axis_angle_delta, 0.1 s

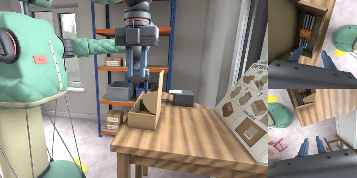R 707 -259 1056, 0 1 -100, 100 -3 -1, 26. L 655 16 912, 7 -1 -100, -100 0 -7, 64. Base. Camera 802 -664 1110, -24 94 -24, 97 25 1

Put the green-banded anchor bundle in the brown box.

right position: 0.0 0.1 0.1; rotation: -0.99 0.17 0.00 0.1
left position: -0.7 5.5 0.1; rotation: -0.03 0.07 1.00 10.3
base: 0.0 0.0 0.0
